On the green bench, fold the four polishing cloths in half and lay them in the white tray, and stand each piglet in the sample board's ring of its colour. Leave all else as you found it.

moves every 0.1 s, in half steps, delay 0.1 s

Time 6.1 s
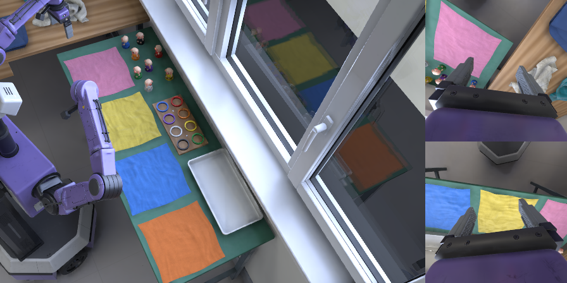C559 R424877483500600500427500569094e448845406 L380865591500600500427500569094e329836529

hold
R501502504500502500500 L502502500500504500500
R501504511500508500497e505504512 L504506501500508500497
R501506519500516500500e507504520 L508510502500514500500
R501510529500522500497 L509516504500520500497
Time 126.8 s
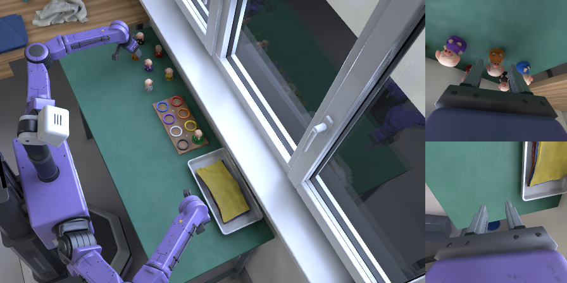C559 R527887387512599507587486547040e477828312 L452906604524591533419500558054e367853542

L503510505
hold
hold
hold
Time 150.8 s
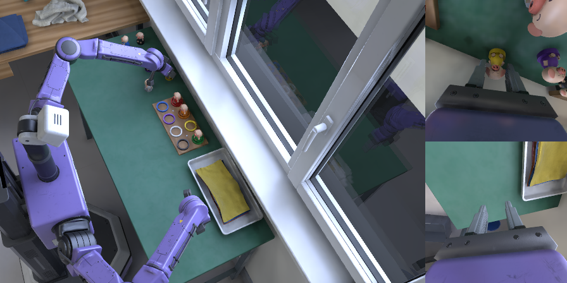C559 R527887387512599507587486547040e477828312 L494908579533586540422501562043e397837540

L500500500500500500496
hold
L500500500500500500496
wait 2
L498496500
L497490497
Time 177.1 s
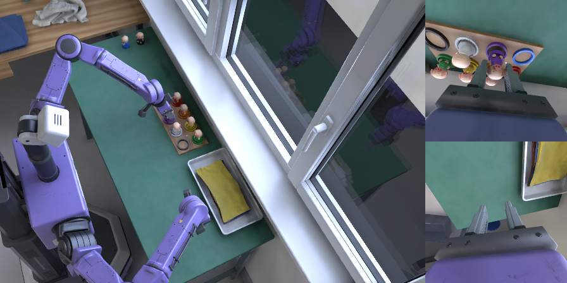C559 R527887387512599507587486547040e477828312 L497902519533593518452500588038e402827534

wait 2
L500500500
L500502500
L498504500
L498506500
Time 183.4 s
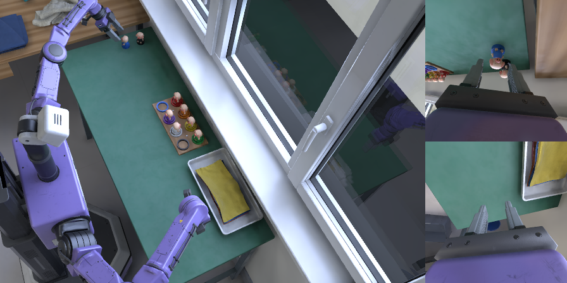C559 R527887387512599507587486547040e477828312 L434899621557582493512501599054e381851544

L504508499
L510516501502502500500
L518526501502504500500
L525530500502506500500
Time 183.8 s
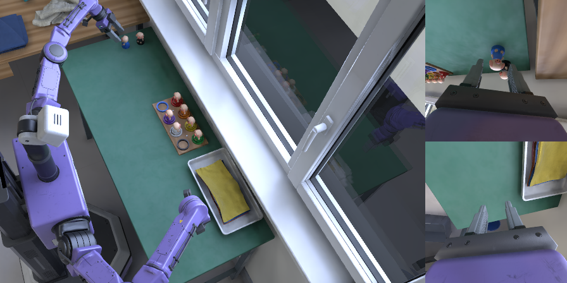C559 R527887387512599507587486547040e477828312 L435901621557582493512500599054e381852544

L527532501500506500500
L525528500500506500500
L518524501e552538497
L513518499e542536496
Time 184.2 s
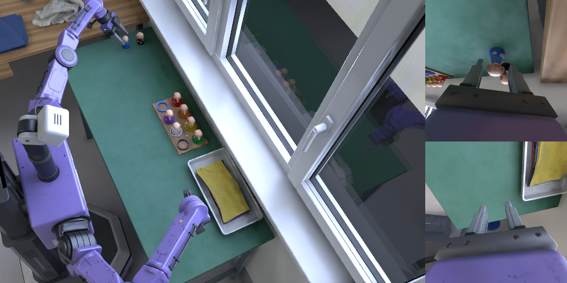C559 R527887387512599507587486547040e477828312 L439906621556582491516500599054e389856544

L506510500500502500500e530526497
L504504499
hold
L500500500
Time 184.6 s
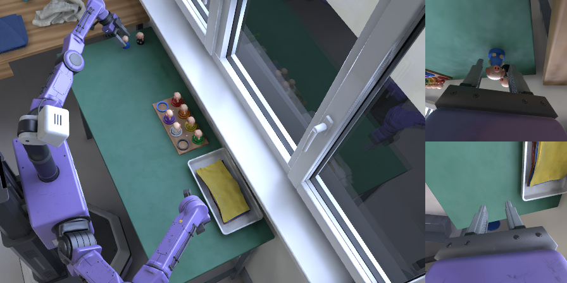C559 R527887387512599507587486547040e477828312 L441908621556582491517500599054e395861544

hold
L500500500500500500496
hold
L500500500500500500496
hold
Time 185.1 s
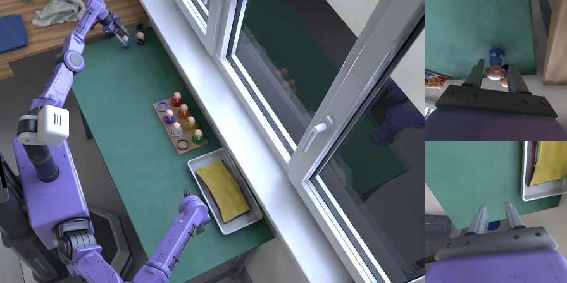C559 R527887387512599507587486547040e477828312 L441908621556582491517500599047e395861544

L498500500500500500496
hold
L500500500500500500496
hold
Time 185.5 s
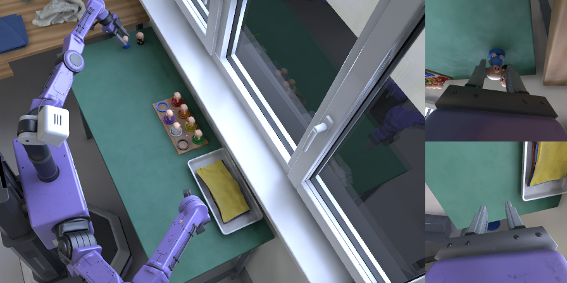C559 R527887387512599507587486547040e477828312 L441908621556582491517500599039e395861544

L500500500500500500496
hold
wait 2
L500494500500500500496e487486503
L499488498e470472503
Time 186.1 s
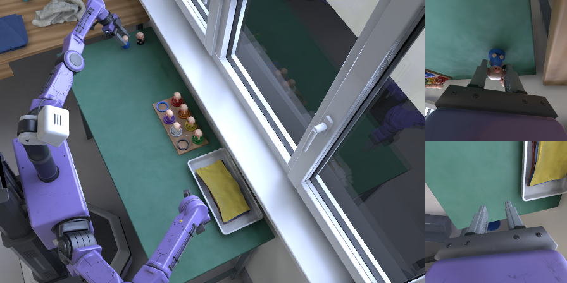C559 R527887387512599507587486547040e477828312 L441908621556582491517500599038e395861544

L498476491500498500500e433452506
L501466480500496500500e408446504
L507460465500492500500
L512460452500490500500
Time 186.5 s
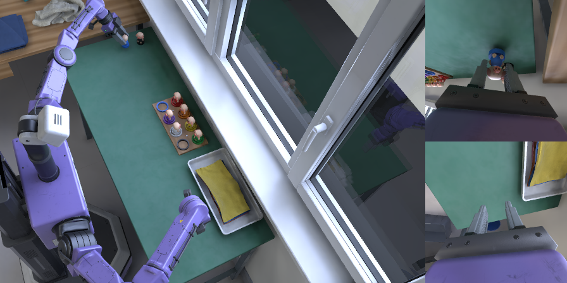C559 R527887387512599507587486547040e477828312 L440905620556582491516500599038e386854544

L519468441500488498500
L526474437500486498500
L534478430500484498500
L539480425500484500500
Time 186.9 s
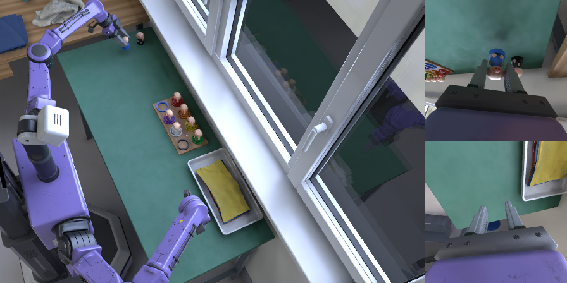C559 R527887387512599507587486547040e477828312 L443900611557582496508500600038e367855543

L543482418500482500500
L547484413500480500500
L550488407500478500500
L553490406500478500500
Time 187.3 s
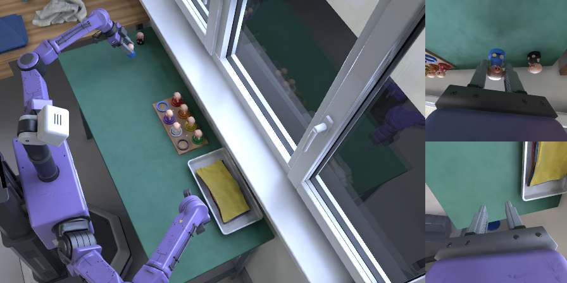C559 R527887387512599507587486547040e477828312 L450897597557582502496499600038e358866540

L553496404498478500500
L555498403498476500500
L559500397498476500500
L564500392500474500500
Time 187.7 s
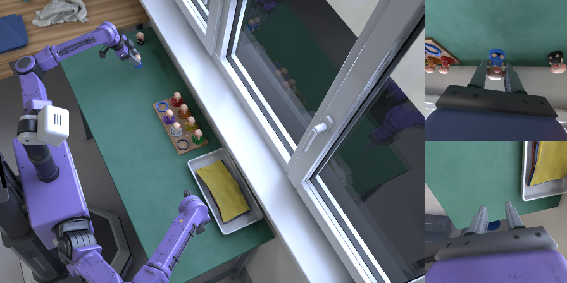C559 R527887387512599507587486547040e477828312 L460896581556582511482499598038e356869539

L567502389500474498500
L567504389500474498500
L564504392498478500500
L563504398498480500500
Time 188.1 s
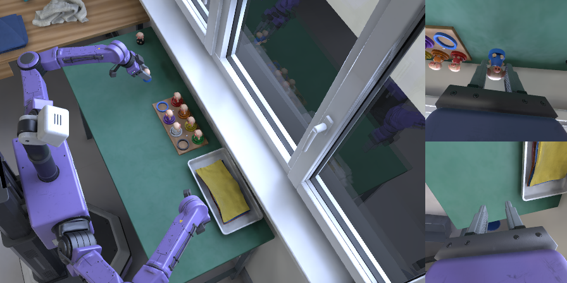C559 R527887387512599507587486547040e477828312 L472896562554582520467499594038e360862541

L556506407498482500500
L552510416498484500500
L546512425500488500500
L539518436500492500500
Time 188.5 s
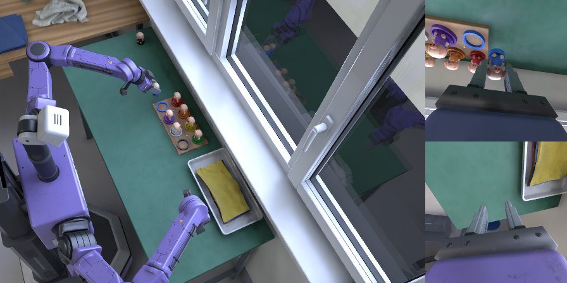C559 R527887387512599507587486547040e477828312 L482897546551582526456499590038e371849543

L531520452
L521520466
L513518481
L507514489
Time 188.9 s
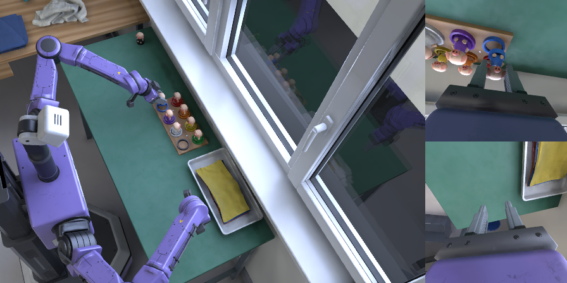C559 R527887387512599507587486547040e477828312 L488900536550582528453499588038e381841542

hold
L502504499
hold
L500500500
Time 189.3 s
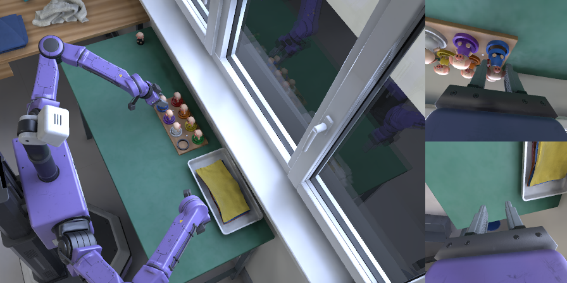C559 R527887387512599507587486547040e477828312 L489902535550582527453499588038e383840542

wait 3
L500500500
L500502502
L500504502
L500508502
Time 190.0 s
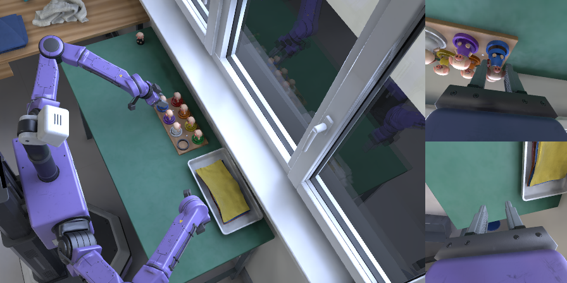C559 R527887387512599507587486547040e477828312 L489903535550582527453499588038e383840542

L500508500
L500508500
L500508500
L500508500
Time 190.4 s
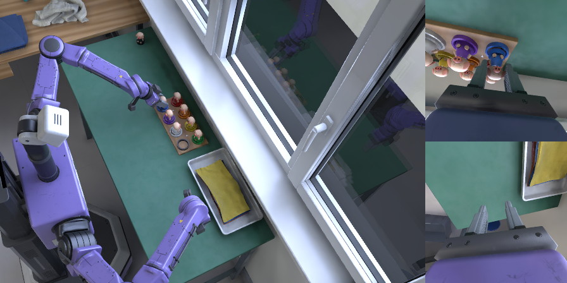C559 R527887387512599507587486547040e477828312 L490904535550582527453499588038e383841542

L500510502
hold
L500504500
L498504500
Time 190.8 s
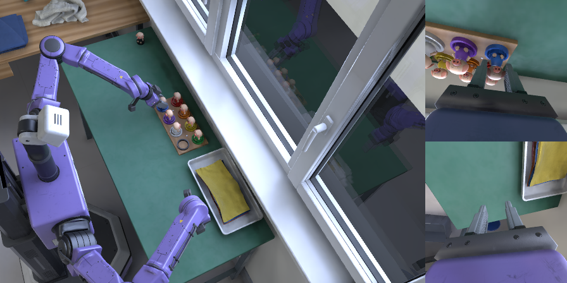C559 R527887387512599507587486547040e477828312 L489905535550582527453499588038e383841542

hold
L500504500
hold
hold
L500500500
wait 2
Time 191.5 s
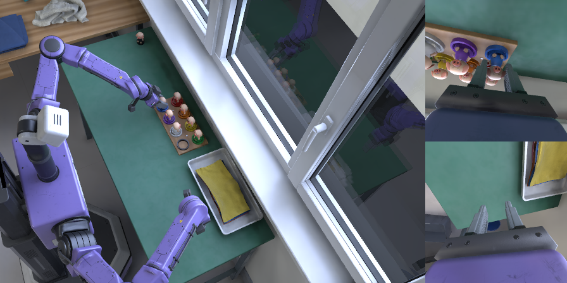C559 R527887387512599507587486547040e477828312 L489905535550582528453499588038e383841542

hold
L500500500500500500510
hold
hold
hold
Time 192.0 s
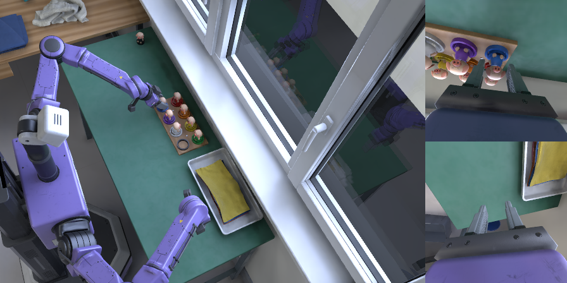C559 R527887387512599507587486547040e477828312 L489905535550582528453499588048e383841542

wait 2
L495494495
L490488491
L483476487
L478468488
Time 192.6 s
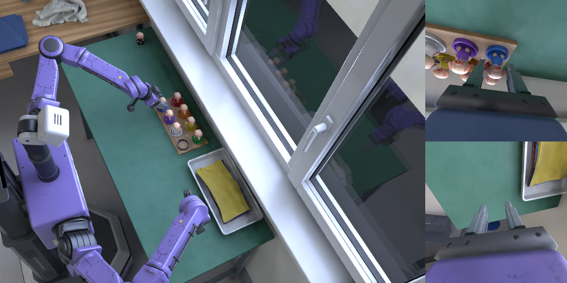C559 R527887387512599507587486547040e477828312 L488904534550582528453499588048e382841542

L477462494
L475460508498498500500
L469460531498494501500
L460462554498492501500
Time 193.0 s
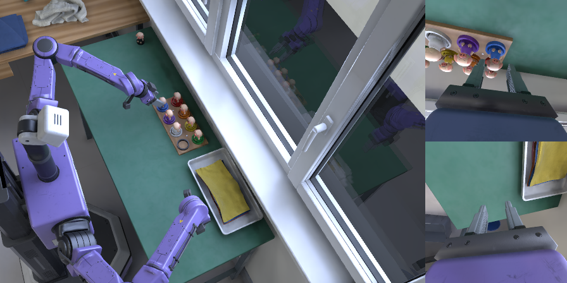C559 R527887387512599507587486547040e477828312 L484898534550582527452500588048e377842542

L453472571498488501500
L451484580498486501503
L452494591498482501500
L455500598497478503500
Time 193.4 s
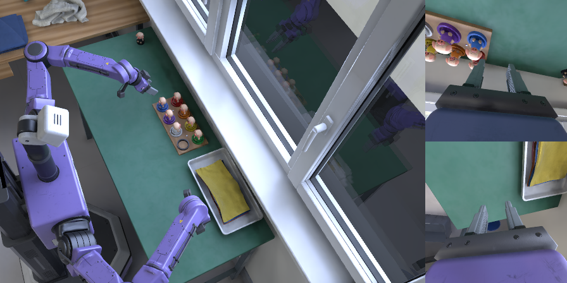C559 R527887387512599507587486547040e477828312 L476893546548583529446501584051e368850542

L456502609497472503500
L458504617500468502500
L459504624500466502500
L459504628500464502500
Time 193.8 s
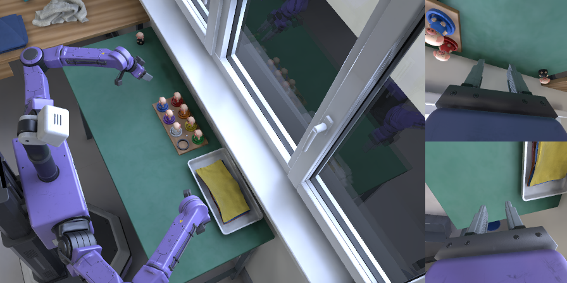C559 R527887387512599507587486547040e477828312 L468893565541584535433502574051e363858542

L463504629500464502503
L466506628500464502500
L469506622501468502500
L471504614501470502500
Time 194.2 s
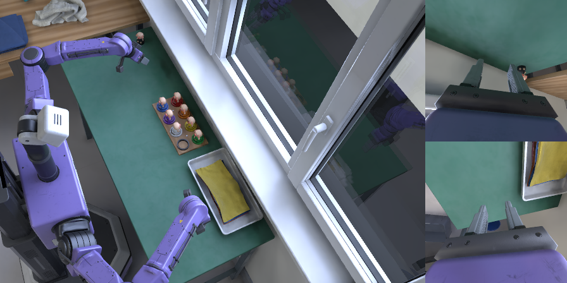C559 R527887387512599507587486547040e477828312 L461894587532585542419502559054e363858542

L476504605501476502500
L480504596502480500500
L484508587502484500500
L486510579500486500500
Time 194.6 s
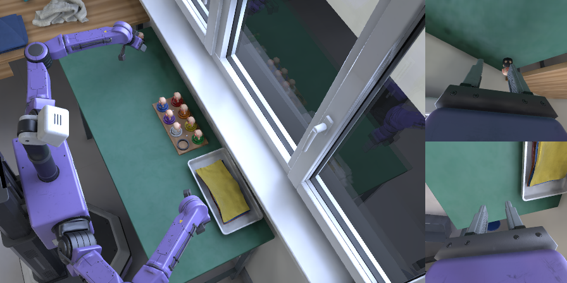C559 R527887387512599507587486547040e477828312 L457895605525585546412501547054e367852542

L490512574500488500500
L491514568502490499500
L494514556502492500500
L497514547
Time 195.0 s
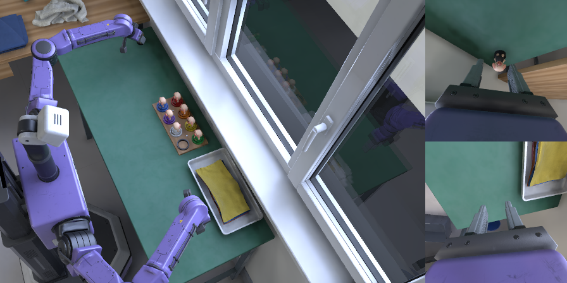C559 R527887387512599507587486547040e477828312 L455898618521585548408501540054e374847543

L500510533
L500508525
L499504514500498498500
hold
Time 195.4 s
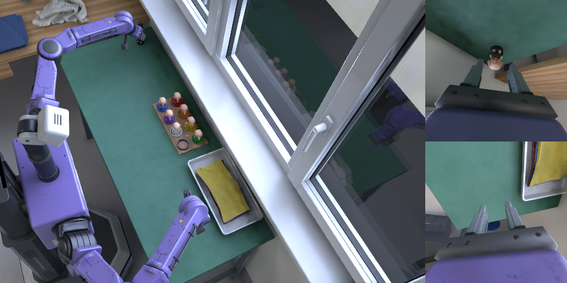C559 R527887387512599507587486547040e477828312 L454900624520585548408500539054e379845543

L500500500
hold
hold
L503506505
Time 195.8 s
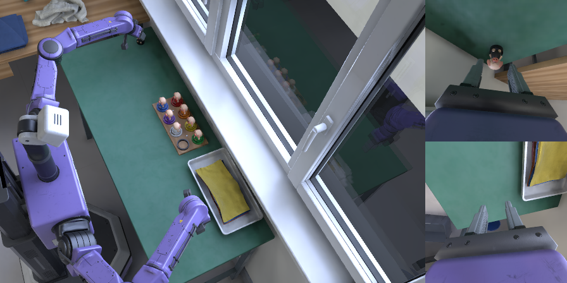C559 R527887387512599507587486547040e477828312 L454900624521585548408501538054e379845543

L504514509502500500500
L506524516501498502500
L509530521e531506500
L509532521502496500500e532510502
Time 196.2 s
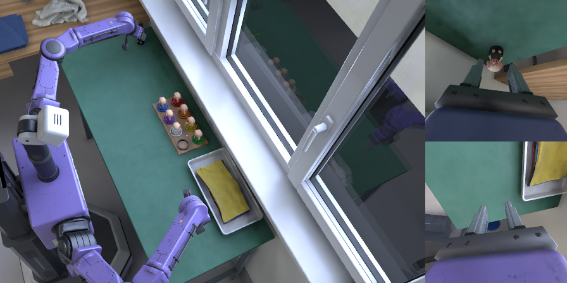C559 R527887387512599507587486547040e477828312 L455903626520585549407500538054e382845543

L510530517
L507522514
L506514510500498500500
L503508505
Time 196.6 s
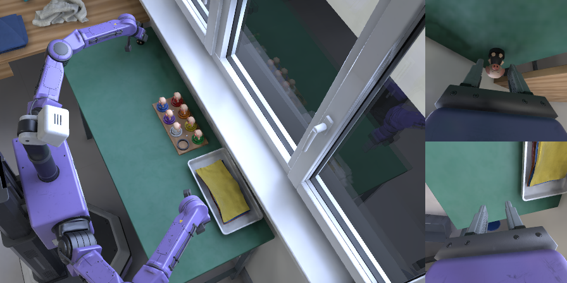C559 R527887387512599507587486547040e477828312 L457908629519585550407500536054e387847543

hold
hold
hold
L500500500500500500496
hold
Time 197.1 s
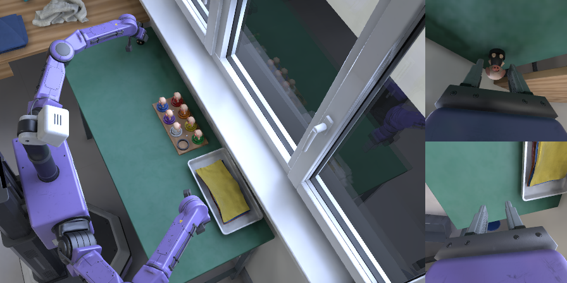C559 R527887387512599507587486547040e477828312 L457908630519585550407500535054e389847543

L500500500500500500496
hold
L500500500500500500496
hold
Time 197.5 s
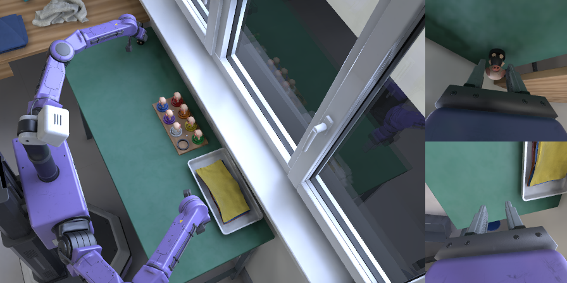C559 R527887387512599507587486547040e477828312 L457908630519585550407500535046e389847543

L500500500500500500496
hold
L498498500500500500496
hold
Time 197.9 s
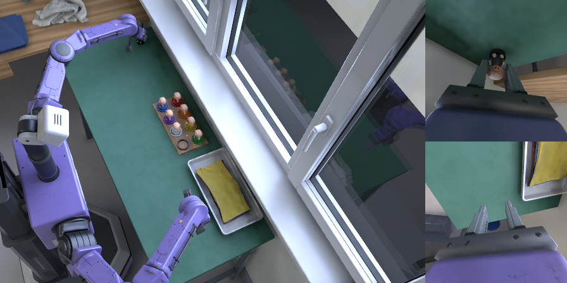C559 R527887387512599507587486547040e477828312 L457908630519585550407500535039e389847543

L500500500500500500496
L500500500
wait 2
L498496500
L499490498
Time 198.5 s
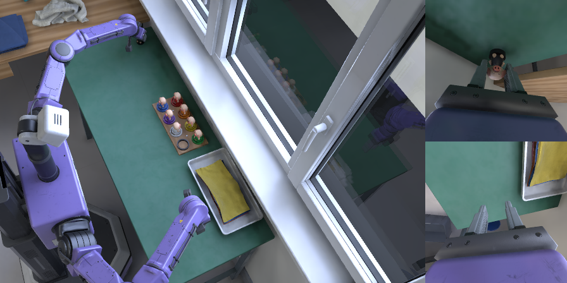C559 R527887387512599507587486547040e477828312 L457908630519585550407500535038e389847543

L496480491
L496474483500502500500
L497466470500504500500
L500464459500506500500
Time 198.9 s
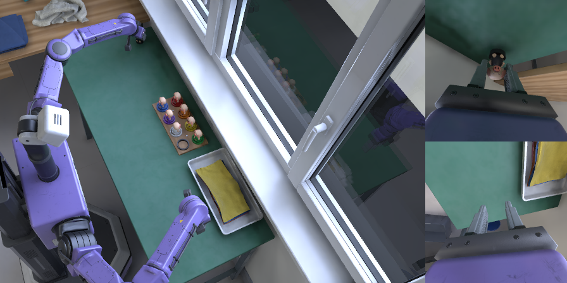C559 R527887387512599507587486547040e477828312 L456905628519585550407500536038e386846543

L500462451500508500500
L504464445500510500500
L504466441500510500500
L507472440500510500500
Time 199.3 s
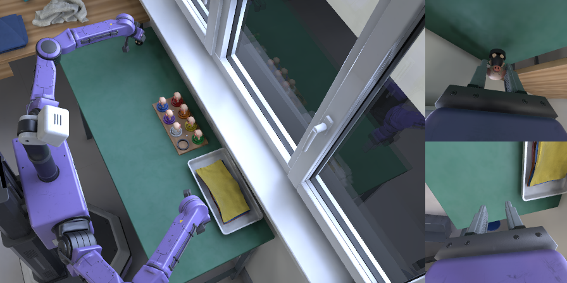C559 R527887387512599507587486547040e477828312 L457899619521585549409500541038e378845543

L510474436500510502500
L512476435500510502500
L516474430500512500500
L519476424498512500500
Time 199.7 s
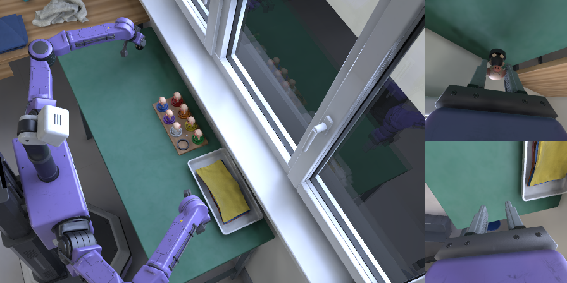C559 R527887387512599507587486547040e477828312 L458894608524585548411499546038e372847543

L522476419498514500500
L525478416500514500500
L528478412500514500500
L531478411500514500500
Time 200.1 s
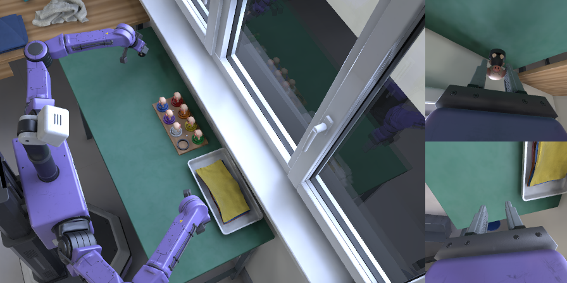C559 R527887387512599507587486547040e477828312 L463890594528584546415499553038e368850542

L531480409498514500500e502498500
L534482405498516501500
L535486404498516501500
L537486404500516500500
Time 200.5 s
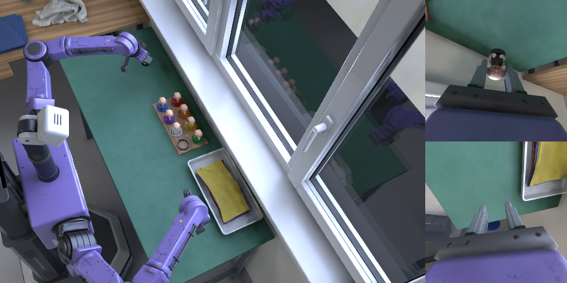C559 R527887387512599507587486547040e477828312 L468886578532585543420500560038e368849542

L537488402500516500500
L537490402500516500500
L537494402500514500500
L539496403498514500500
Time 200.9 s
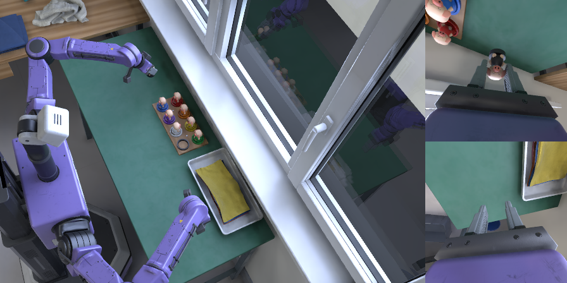C559 R527887387512599507587486547040e477828312 L475884561535585540426499568038e371844542

L540498399498516500500e537460493
L543500395500518500500e544458490
L547500388500518500500e555456487
L550502383500520500500
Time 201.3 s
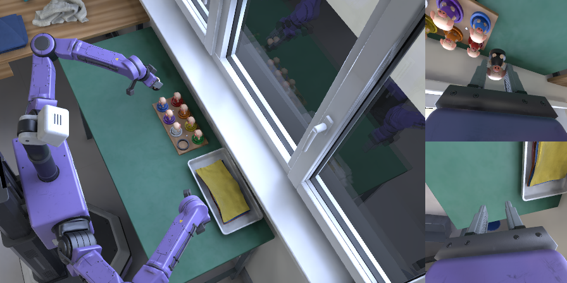C559 R527887387512599507587486547040e477828312 L483884543539585536433499574038e378836541

L553500379498520500500
L554500377498522500500
L556500378498520500500e579452464
L557500380500520500500e582460461
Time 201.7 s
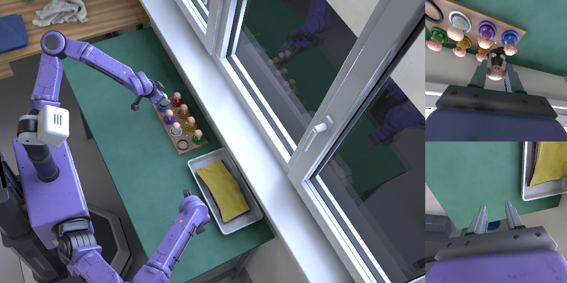C559 R527887387512599507587486547040e477828312 L492884522543585531442499582038e390827537

L557502387500516500500e583466459
L556502394499514498500
L553502406499510498500
L550504418499508498500
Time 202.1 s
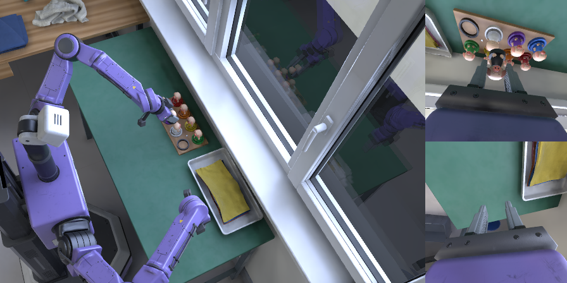C559 R527887387512599507587486547040e477828312 L502885502545585527450499587038e404820529

L549514430e567492457
L546530439e566504461
L536546455
L526554469
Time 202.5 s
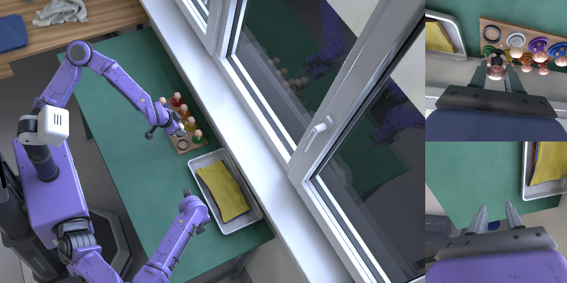C559 R527887387512599507587486547040e477828312 L510889490546585525453499588038e417818521

L514554485
L505550495
L502542500
L500534502e511516505
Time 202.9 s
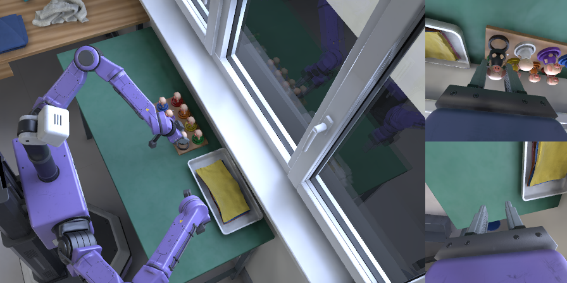C559 R527887387512599507587486547040e477828312 L513898487547585525453500588038e423820518

L501526502
L501518502
hold
hold
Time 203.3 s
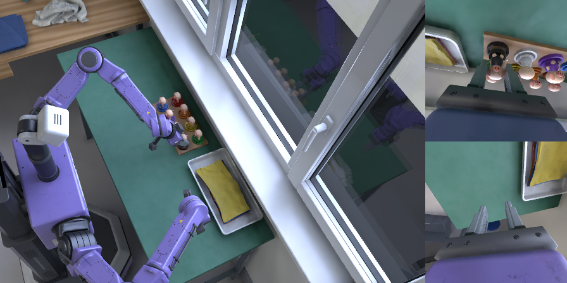C559 R527887387512599507587486547040e477828312 L513903488547585525453500588038e425822519

hold
L500500500
L500502500
L502504500
L502506500
L502506500
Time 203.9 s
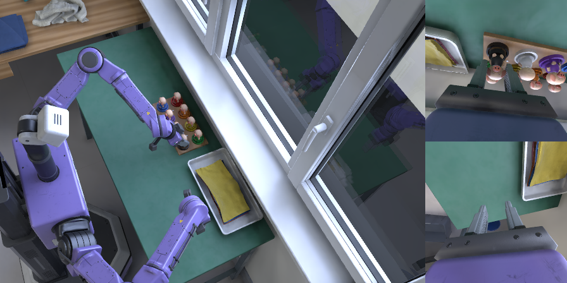C559 R527887387512599507587486547040e477828312 L514903488547585525453500588038e425822519

L500506500
L500508500
L500508500
L500506500
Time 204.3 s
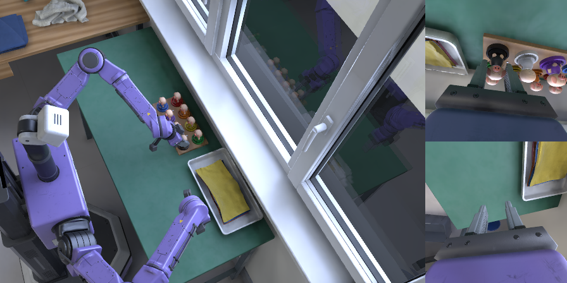C559 R527887387512599507587486547040e477828312 L514905488547585525453500588038e426823519

L500504500
L500504500
L500504500
L500504502
